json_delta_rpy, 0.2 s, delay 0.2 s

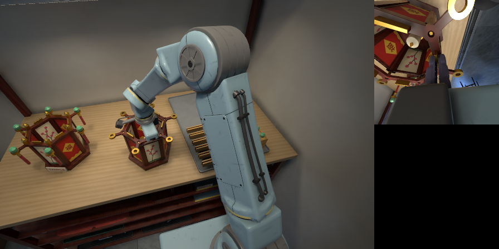R 501 191 209, 0 0 -100, -98 -18 0, 4. Base. Camera 18 164 748, 67 -18 -72, -25 -97 0

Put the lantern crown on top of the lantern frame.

{"arm": {"position": {"x": 0.8, "y": -0.3, "z": -5.8}, "grip": 0.00}}
